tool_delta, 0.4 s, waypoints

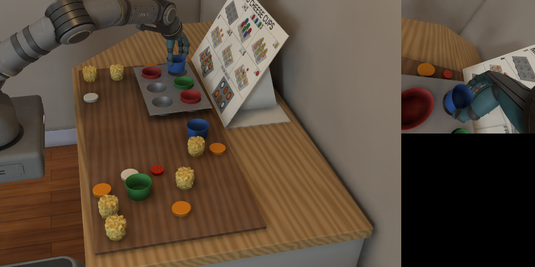R -53 704 1403, -1 100 0, 47 0 88, 51, tips 12 7 105, 18 71 105, 3 70 105. Base. Camera 788, 2 57 82, 100 -3 0

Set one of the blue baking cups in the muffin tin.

R498504506499499500486t500504500i500496500m500499500 B501500500
